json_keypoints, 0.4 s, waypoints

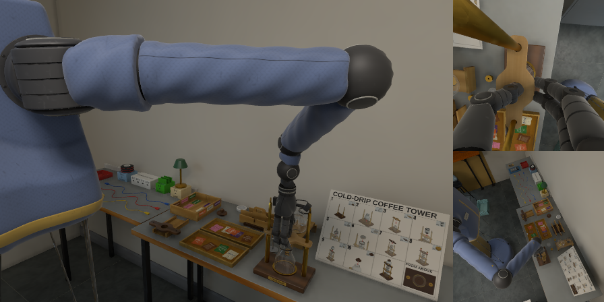R 733 -342 166, 4 0 -100, -98 -22 -4, 12, tips 0 -18 177, 15 16 178, -15 16 177. Base. Camera -112 -856 735, 70 67 -25, 70 -71 2
{"arm": {"points": [728.7, -341.8, 285.5, 749.1, -338.8, 166.2, 717.7, -345.8, 165.0], "thumb": [0.0, -18.4, 176.7], "index": [15.2, 16.3, 178.0], "middle": [-15.2, 16.3, 177.5]}, "base": [0.0, 0.0, 0.000]}

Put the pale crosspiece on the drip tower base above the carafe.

{"arm": {"points": [728.0, -341.8, 272.2, 742.9, -340.2, 152.7, 723.0, -344.6, 151.9], "thumb": [0.0, 2.1, 168.1], "index": [15.2, 0.6, 172.0], "middle": [-15.2, 2.0, 171.9]}}
